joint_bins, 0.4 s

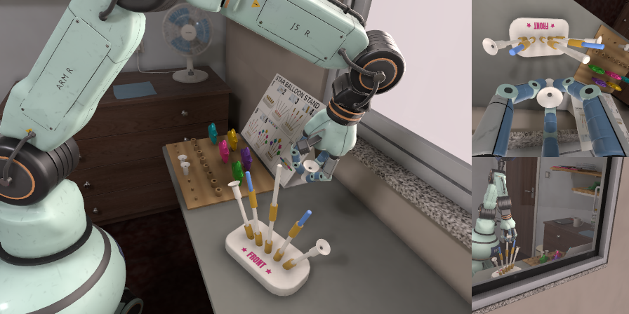R joints 53 27 82 19 78 -110, 343 -362 289, 5 27 -96, 62 75 25, 11, tips 0 -15 147, 12 6 146, -11 6 146. Torso joints 258. Base. Camera -148 -546 652, 66 51 -56, 62 -78 3

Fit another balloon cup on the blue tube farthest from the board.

153 139 114 127 143 106 0 128 128 128 128 128 128 128 128 128 128 128 128 128
